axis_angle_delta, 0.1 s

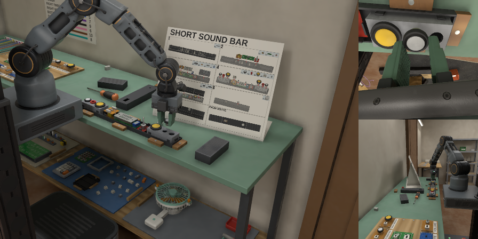R 284 -434 81, 0 0 -100, 27 -96 0, 27. Base. Camera -635 -1152 695, 72 52 -46, 60 -80 4

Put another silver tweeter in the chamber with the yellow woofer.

position: -1.4 -2.5 -0.9; rotation: -0.94 0.32 -0.14 0.3; gripper: 0.0
base: 0.0 0.0 0.0
